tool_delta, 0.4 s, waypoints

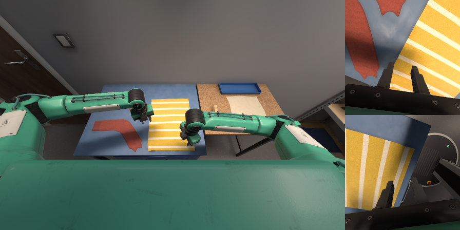R 77 602 219, -5 100 -5, 46 -2 -89, 36. L -157 603 345, 1 100 4, 94 -3 34, 36. Base. Head 0 57. Camera 907, 0 84 54, 100 0 0

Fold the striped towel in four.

R418465523503502556500 L595533522496505550500 B500500500 E497501
